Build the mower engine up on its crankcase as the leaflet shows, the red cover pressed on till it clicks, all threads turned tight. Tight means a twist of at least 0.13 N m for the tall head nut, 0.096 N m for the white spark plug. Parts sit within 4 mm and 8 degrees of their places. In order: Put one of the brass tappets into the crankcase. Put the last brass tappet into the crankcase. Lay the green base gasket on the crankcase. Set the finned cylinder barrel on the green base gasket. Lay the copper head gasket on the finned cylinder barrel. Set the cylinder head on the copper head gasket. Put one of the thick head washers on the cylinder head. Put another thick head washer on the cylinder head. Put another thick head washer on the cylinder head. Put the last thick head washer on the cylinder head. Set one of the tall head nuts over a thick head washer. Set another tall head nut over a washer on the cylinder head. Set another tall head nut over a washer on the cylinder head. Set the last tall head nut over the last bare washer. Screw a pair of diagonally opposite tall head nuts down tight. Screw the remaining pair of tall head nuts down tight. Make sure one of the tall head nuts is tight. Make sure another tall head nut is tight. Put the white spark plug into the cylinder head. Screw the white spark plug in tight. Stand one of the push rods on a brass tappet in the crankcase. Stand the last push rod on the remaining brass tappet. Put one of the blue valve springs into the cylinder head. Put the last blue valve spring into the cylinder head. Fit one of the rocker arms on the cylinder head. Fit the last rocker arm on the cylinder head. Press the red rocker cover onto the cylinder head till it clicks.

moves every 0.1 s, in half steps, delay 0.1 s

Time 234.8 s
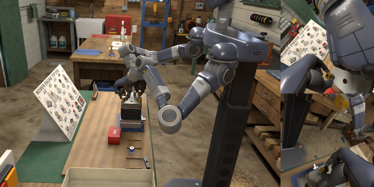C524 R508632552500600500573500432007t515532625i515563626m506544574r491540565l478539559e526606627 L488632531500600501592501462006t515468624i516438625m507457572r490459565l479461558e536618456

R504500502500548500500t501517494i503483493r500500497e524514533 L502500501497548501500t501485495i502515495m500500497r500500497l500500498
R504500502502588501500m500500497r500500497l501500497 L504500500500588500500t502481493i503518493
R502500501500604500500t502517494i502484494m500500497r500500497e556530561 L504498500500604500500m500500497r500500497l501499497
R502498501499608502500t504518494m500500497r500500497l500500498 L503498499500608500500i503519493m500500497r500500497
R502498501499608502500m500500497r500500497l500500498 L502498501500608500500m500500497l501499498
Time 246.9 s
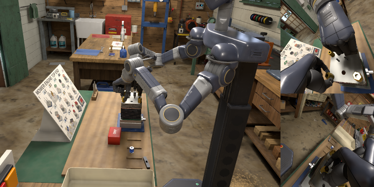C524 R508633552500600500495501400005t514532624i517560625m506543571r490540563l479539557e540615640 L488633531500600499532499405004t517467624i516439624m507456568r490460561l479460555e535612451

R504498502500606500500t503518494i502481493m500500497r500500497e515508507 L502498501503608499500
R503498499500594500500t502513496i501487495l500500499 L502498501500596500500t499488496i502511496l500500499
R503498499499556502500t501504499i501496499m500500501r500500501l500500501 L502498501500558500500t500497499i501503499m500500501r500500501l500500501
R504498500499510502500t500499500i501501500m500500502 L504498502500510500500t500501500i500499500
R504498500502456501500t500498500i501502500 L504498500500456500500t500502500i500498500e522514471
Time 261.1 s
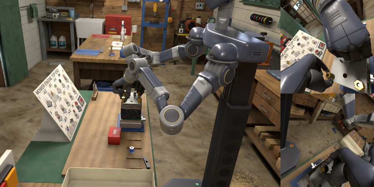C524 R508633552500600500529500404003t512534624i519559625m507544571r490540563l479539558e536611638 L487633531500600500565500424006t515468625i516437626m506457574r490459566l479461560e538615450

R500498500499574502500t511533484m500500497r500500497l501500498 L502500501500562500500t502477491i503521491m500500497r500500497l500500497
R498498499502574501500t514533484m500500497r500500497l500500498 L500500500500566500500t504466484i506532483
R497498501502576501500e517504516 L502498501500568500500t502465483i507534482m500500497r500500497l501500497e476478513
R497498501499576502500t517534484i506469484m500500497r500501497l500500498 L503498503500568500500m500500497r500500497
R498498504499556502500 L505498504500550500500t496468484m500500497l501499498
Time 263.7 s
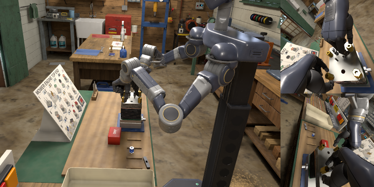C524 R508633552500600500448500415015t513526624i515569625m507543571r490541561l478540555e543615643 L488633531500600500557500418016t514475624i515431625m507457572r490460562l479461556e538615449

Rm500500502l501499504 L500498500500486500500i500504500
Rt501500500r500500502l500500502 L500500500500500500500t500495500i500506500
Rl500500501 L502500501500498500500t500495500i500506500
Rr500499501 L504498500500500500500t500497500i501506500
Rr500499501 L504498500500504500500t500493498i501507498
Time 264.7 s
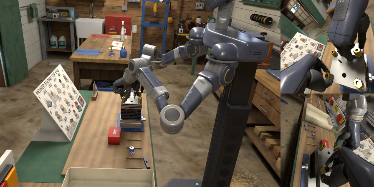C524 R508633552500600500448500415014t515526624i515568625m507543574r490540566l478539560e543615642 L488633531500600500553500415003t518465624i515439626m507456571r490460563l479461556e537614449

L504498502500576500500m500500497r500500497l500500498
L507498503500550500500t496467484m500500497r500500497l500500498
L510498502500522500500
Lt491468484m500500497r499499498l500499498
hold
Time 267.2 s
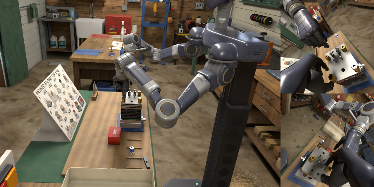C524 R494621559500600499511499401014t515526624i515568625m507543574r490540566l479539560e530603636 L489626529500600500518500402016t515474624i516429625m506456574r490460566l479461560e536609448

R467512465502450501500 L541488405500460500500t500502500i499499500e573518437
R478516472502462501500 L545494397500456500500i499499500e586520438
R488522483499480502500 L547494398501456498500t500503501e591524449
R496522494499492502500 L548494399501456498500t500498500i500501500e593524461
L548494401498456499500t500501500i500500501e594522468
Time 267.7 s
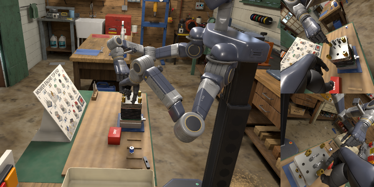C524 R487626552500600499545499411014t515526624i515568625m507543574r490540566l479539560e523600625 L500623501500600501555501417018t515475624i515429625m506456574r490460566l479461560e560616432

L545496402498458499500i500499500e590520477
L541496405498460499500e584518485
L537504420499466497500t500501500e570518497
L523516449499478497500e552520506
L512520475498488499500e531516510
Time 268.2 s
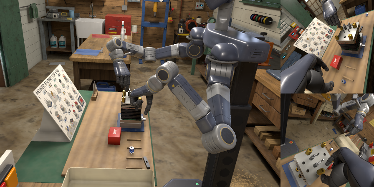C524 R487627552500600500546500411014t515526624i515568625m507543574r490540566l479539560e523600625 L511624476500600501582501443019t514476624i515428625m506456574r490460566l479461560e582622430

hold
hold
hold
hold
hold
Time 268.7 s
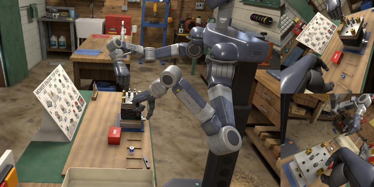C524 R487627552500600500546500411014t515526624i515568625m507543574r490540566l479539560e523600625 L511625475500600500583500445019t514476624i515428625m506456574r490460566l479461560e583623430

hold
R503498503 L503500503
hold
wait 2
R504508502500494500500
R504518502500488500500
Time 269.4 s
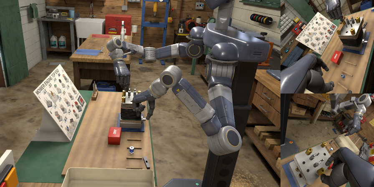C524 R487627552500600500546500411014t515526624i515568625m507543574r490540566l479539560e523600625 L511625475500600500583500445019t514476624i515428625m506456574r490460566l479461560e583623430

R502526501
R502526501
R502516501
Rt500504500i500497500
R503498503500504500500t500505500i500496500
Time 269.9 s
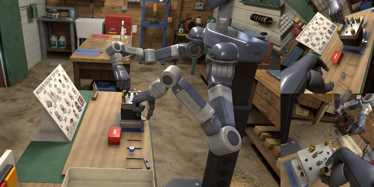C524 R487633552500600500550500413014t515526624i515568625m507543574r490540566l479539560e523603624 L511625475500600500583500445019t514476624i515428625m506456574r490460566l479461560e583623430

R503498503500506500500t500505500i500496500
Rt500504500i500496500
R502500501500498500500t500504500i500496500
R503498499500500500500t500499500i500495500
Rt501507498i501494498
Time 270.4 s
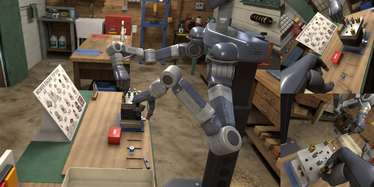C524 R487632552500600500548500412006t515531625i515562626m507543574r490540566l479539560e523603624 L511625475500600500583500445019t514476624i515428625m506456574r490460566l479461560e583623430

R502500501500504500500t502521492i503482492m500500498r500500498l500501498
R501500503500510500500t504534485i506471486m500500497r500500497l501500497
R504498502500532500500t504535483i506469484m500500497r500500497l501501497
R504498502500554500500m500500497r500500497l501501497e526518538
R504498502499564502500m500500497r500500497
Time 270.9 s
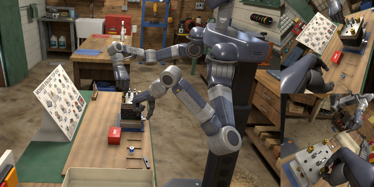C524 R487633552500600500532500405003t513534624i516560625m507544571r490540563l479540556e527606629 L511625475500600500583500445019t514476624i515428625m506456574r490460566l479461560e583623430

R502498501499566502500t508534484m500500497r500500497l500500498
R502498501500566500500t510534484m500500497r500500497l500500498
R500498500500564500500e521508525
R500498500500542500500t513534484m500500497r500501498l500501498
R501498503500516500500
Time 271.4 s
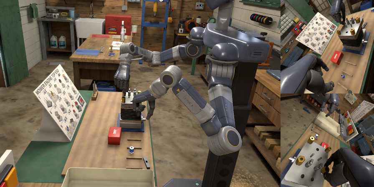C524 R488633552500600500473500404002t508534623i517559625m507544567r490540558l479540553e534610637 L511625475500600500583500445019t514476624i515428625m506456574r490460566l479461560e583623430

R499498502500504500500t515534483m500500497r500501498l500501498
hold
hold
R502498501500498500500t512527489i503477489m500501499r500501500
R502498501500496500500t504509497i500492497m500501500
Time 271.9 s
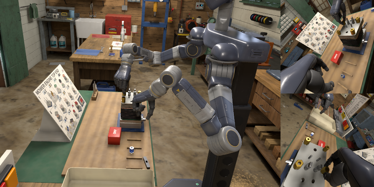C524 R488633552500600500470500405003t509534623i517559625m507544563r490541556l478542551e534610637 L511625475500600500583500445019t514476624i515428625m506456574r490460566l479461560e583623430

R501498503500496500500t500499500i501500500m500500501r500500501
R501498503500496500500t500498500i501502500r500499500
R501498503500494500500t500498500i500503500
R502494501t500497500i500503500
R502472501500498500500t503494500i499506500m500499505r500499504l501498502
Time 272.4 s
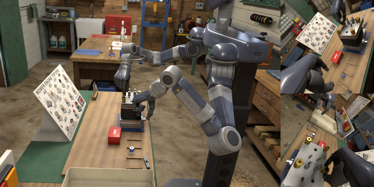C524 R487632552500600500474500403008t509530623i517563625m507544564r491541556l478542551e533609636 L511625475500600500583500445019t514476624i515428625m506456574r490460566l479461560e583623430

R502452495t505496501m500499507l500498505
R503454469i499502501m500499507r499501505l500499504
R504468438t503500501i499500501m500500505r499500505l500499502e461466460
R502484418t502500500i499499500r500500504l500500502e460472449
R503498416500498500500r500499503e465484442
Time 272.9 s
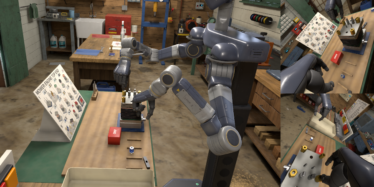C524 R487623540500600500474500403014t514526625i516567626m507543573r490540564l478539556e525602628 L511625475500600500583500445019t514476624i515428625m506456574r490460566l479461560e583623430

R503514440m499501501r500500502l501500502e480498458
R503524470
R503518493499500502500l500500502
Rl500500502
hold
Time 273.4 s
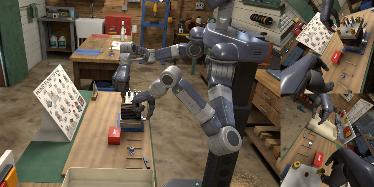C524 R487627531500600500475500403014t515526624i515567625m506544574r490540566l478539559e522602622 L511625475500600500583500445019t514476624i515428625m506456574r490460566l479461560e583623430

R502498501
hold
hold
R504510502500502500500
R504524502
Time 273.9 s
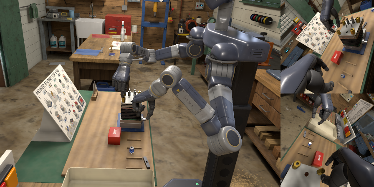C524 R487627531500600500475500403014t515526624i515567625m506544574r490540566l479539560e522603622 L511625475500600500583500445019t514476624i515428625m506456574r490460566l479461560e583623430

R504526502
R502522501
R502512501
Rt501504500i500497500
R503500503500504500500t500505500i500496500
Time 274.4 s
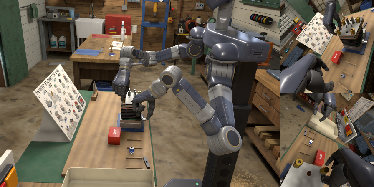C524 R487632531500600500474500403013t515527624i515567625m506544574r490540566l479539560e524606623 L511625475500600500583500445019t514476624i515428625m506456574r490460566l479461560e583623430

R503500503500508500500i500496500
R502498501499504502500t500504500i500495500
R502498501499498502500t500504500i500495500
R502498501500500500500t500499500i500495500
Rt501507498i501494498
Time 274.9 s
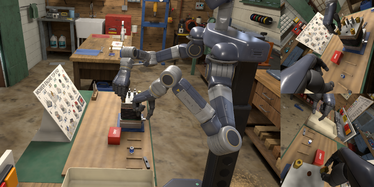C524 R487632531500600500472500404007t515531625i515561626m506544574r490540566l479539560e524606623 L511625475500600500583500445019t514476624i515428625m506456574r490460566l479461560e583623430

R502498501500504500500t502521493i503481492m500500498r500500498l500500498
R503498503500510500500t504533486i506471485m500500497r500500497l501500497
R503498503500532500500t504536483i506468483m500500497r500500497
R504498502500554500500i507468483m500500497r500500497l501501497e501498507
R502498501499564502500t506535483m500500497r500500497
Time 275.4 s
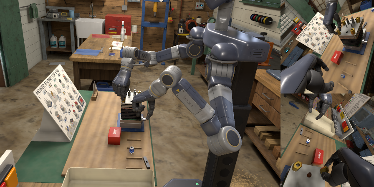C524 R487633531500600500455500411004t513533624i516559625m506544571r490540563l479539557e524606624 L511625475500600500583500445019t514476624i515428625m506456574r490460566l479461560e583623430

R502498501500566500500m500500497r500500497l500500498
R499498502500568500500t511535484m500500497r500500497l500500498
R498498504500564500500t514534484m500500497l500500498e485492469
R499498506500542500500t518535484m500500497r500501497l500501498
R501496507502518501500
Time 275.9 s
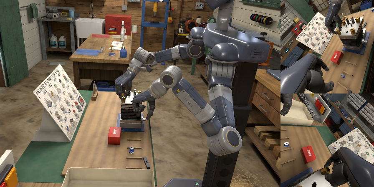C524 R488633530500600499413500451001t503534623i517557624m506544566r490540559l479540553e522606618 L511625474500600500583500445019t514476624i515428625m506456574r490460566l479461560e583623430

R501496507t522535483i505472484m500500497l500501499 L503498503500500500500
Rm500501498r500501499l500501499 L503498503
hold
Rt524535483i505472485r499501499
R503498503500500500500
Rt525536482r500502499
hold
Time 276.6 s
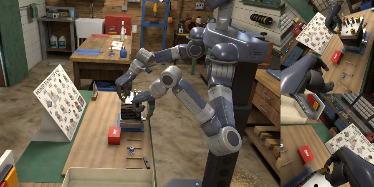C524 R488633530500600499411500454002t503534623i517557624m506545563r490542556l478542551e522605618 L511625475500600500583500445019t514476624i515428625m506456574r490460566l479461560e583623430

hold
R503498503500500500500
hold
Rt526536482i505473486
hold
R503498503500500500500
hold
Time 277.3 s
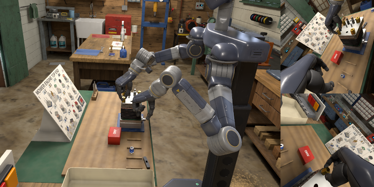C524 R488633530500600499412499453002t504534623i517557624m506545563r490543556l478542551e522606618 L511625475500600500583500445019t514476624i515428625m506456574r490460566l479461560e583623430

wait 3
R502498505t516521493i502484493
R501498507t502502500i500498500
R499498506503500499500t500499500i500501500
R499498506503498499500t501497500i500502500
R499498506500496500500t501497500i499503500
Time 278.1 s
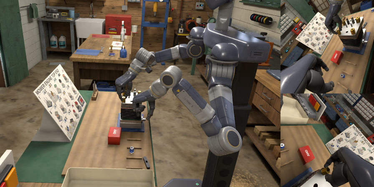C524 R488632530500600500413500451007t503531623i517560625m506545563r490543556l478542551e522605618 L511625474500600500583500445019t514476624i515428625m506456574r490460566l479461560e583623430

R501494507t504492500i499507500m500500502r500499502l500499501
R502472505500498500500t507494501i498508500m500498504r500498504l501498503
R498448510t508497501i498507500m500499507r500496505l501498506
R482450540500506500500t507500501i499501500m500500505r500499506l500500504
R462466577500512500500m500501504l500500502e514484551
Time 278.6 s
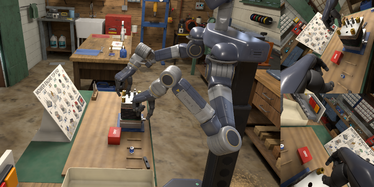C524 R484624537500600500412500453016t513525624i515569625m506544570r490540562l478540556e521602620 L511626474500600500583500445019t514476624i515428625m506456574r490460566l479461560e583623430

R452482601500512500500t503501500m500500502r500501503l500500502e526494564
R447494612500514500500m500500502r500500502e534506564
R445510611500516500500m500500502r500500502l500500502e539514559
R446520609500516500500m500500502e541516554
R447526608500516500500m500500502r500499501e541518545
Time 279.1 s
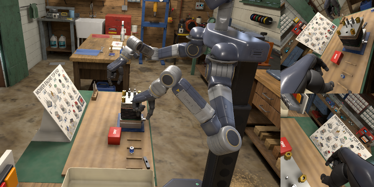C524 R471624564500600500407500464014t515526624i515568625m506544572r490541565l478540559e531603637 L511625475500600500583500445019t514476624i515428625m506456574r490460566l479461560e583623430

R446526609500516500500e538516537
R446526609501516503500m500500501l501499501e533512533
R446526609501516503500e528508526
R446524609500516500500e522506519
R446524609500514500500e514502513
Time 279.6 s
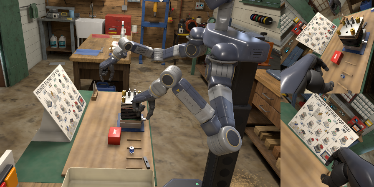C524 R455632595500600500402500479014t515526624i515567625m506544574r490540566l479539560e540606645 L511625475500600500583500445019t514476624i515428625m506456574r490460566l479461560e583623430

R447526608502514501500e509500509
R447524608501516503500e503498503
R447526608499516502500e496492500
R447532606499516502500
R454540591501514503500
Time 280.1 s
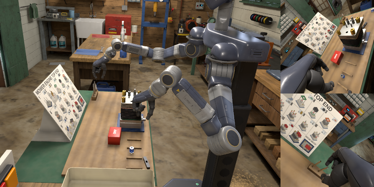C524 R440640625501600499400500493014t515526624i515567625m506544574r490540566l479539560e540605646 L511625475500600500583500445019t514476624i515428625m506456574r490460566l479461560e583623430

R462550573502510501500
R477550545502506501500
R491540520501504503500
R498522504
hold
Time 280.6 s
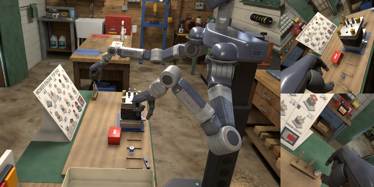C524 R434652637500600499400500499014t515526624i515567625m506544574r490540566l479539560e538607643 L511625475500600500583500445019t514476624i515428625m506456574r490460566l479461560e584623430

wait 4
R501498498
hold
hold
R503498499
hold
hold
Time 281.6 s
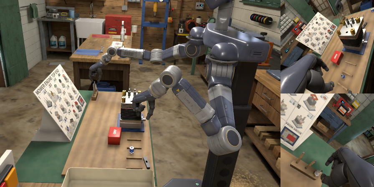C524 R434652636500600500400500499014t515526624i515567625m506544574r490540566l479539560e538607643 L511625475500600500583500445019t514476624i515428625m506456574r490460566l479461560e583623430

R503516499
R503534499
R503540499501498498500
R503534499t500502500i500497500
R503518497t500503500i500496500e499502497
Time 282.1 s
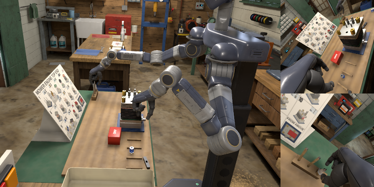C524 R434660636501600500400501498012t515527624i515566625m506544574r490540566l479539560e538610641 L511625475500600500583500445019t514476624i515428625m506456574r490460566l479461560e583623430

R503506499i500496500
Rt500503500i500496500
R503498499i500496500
Rt500503500i500495500
Ri500495500
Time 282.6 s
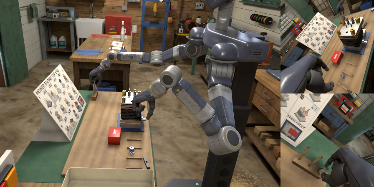C524 R434660636501600500400501498005t515532624i516559625m506544574r490540566l479539560e538610641 L511625475500600500583500445019t514476624i515428625m506456574r490460566l479461560e583623430

Rt500503500i501495500
Rt500503500i501495500
Rt500503501i501495500
R503494499t500499500i500498499
R503472497t501505498i501493497m500500499r500501499l500500499
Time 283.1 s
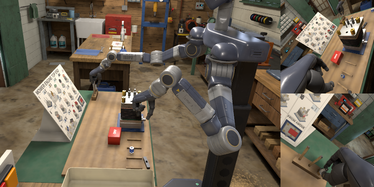C524 R434660636501600500400501498002t515533625i516555626m506544574r490540566l479539560e538610641 L511625475500600500583500445019t514476624i515428625m506456574r490460566l479461560e583623430

R506446496t501511496i502489495m500500497r500500497l500500497
R513418486500490500500t501515495i502488495l501500497
R522402471500478500500m500500497r500500497e502466521
R529398456500470500500i502488496m500500497r500500497l501501497e502464521
R538404445500464500500t502513496m500500497e500470515
